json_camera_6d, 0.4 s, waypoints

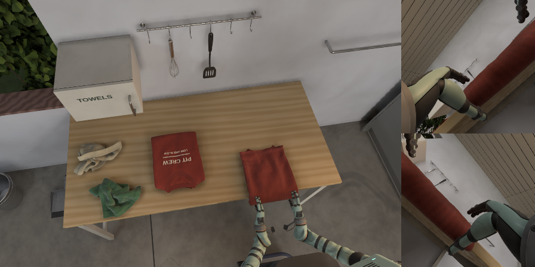R 509 356 1556, -15 -71 69, -4 -69 -72, 79, tips 13 -6 104, 18 84 106, 3 87 105. L 313 383 1542, -15 -71 69, 4 69 72, 77, tips 12 6 104, 18 -81 107, 3 -86 105. Base. Camera 2335, 0 -46 -89
{"right": {"position": [0.509, 0.356, 1.556], "rotation": [-0.988, 0.136, -0.073, -0.042, -0.689, -0.724], "gripper": 0.079, "thumb": [0.013, -0.006, 0.104], "index": [0.018, 0.084, 0.106], "middle": [0.003, 0.087, 0.105]}, "left": {"position": [0.313, 0.383, 1.542], "rotation": [0.988, -0.137, 0.078, 0.038, 0.689, 0.724], "gripper": 0.077, "thumb": [0.012, 0.006, 0.104], "index": [0.018, -0.081, 0.107], "middle": [0.003, -0.086, 0.105]}, "base": [0.000, 0.000, 0.000]}

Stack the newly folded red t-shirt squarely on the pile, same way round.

{"right": {"position": [0.505, 0.336, 1.564], "rotation": [-0.988, 0.136, -0.073, -0.031, -0.637, -0.771], "gripper": 0.080, "thumb": [0.013, -0.007, 0.104], "index": [0.018, 0.085, 0.105], "middle": [0.003, 0.085, 0.105]}, "left": {"position": [0.309, 0.363, 1.550], "rotation": [0.988, -0.137, 0.077, 0.028, 0.637, 0.771], "gripper": 0.079, "thumb": [0.013, 0.007, 0.104], "index": [0.018, -0.085, 0.105], "middle": [0.003, -0.086, 0.105]}, "base": [-0.001, 0.000, 0.000]}
